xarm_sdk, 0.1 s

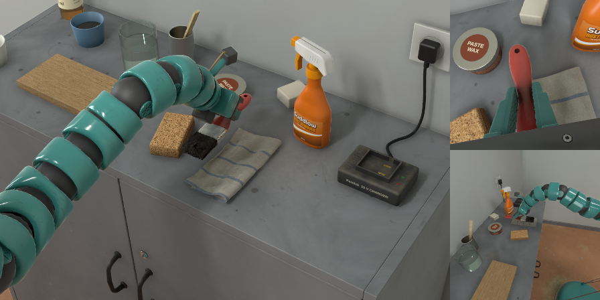R 769 142 79, 53 34 -78, 53 -85 0, 20. Camera 289 -936 1015, 30 69 -66, 90 -43 -4
arm.set_servo_cartesian([769.0, 142.3, 78.7, -179.7, -39.1, 31.9])
arm.set_gripper_position(157)

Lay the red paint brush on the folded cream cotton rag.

arm.set_servo_cartesian([775.6, 100.2, 56.9, -180.1, -38.6, 32.2])
arm.set_gripper_position(0)
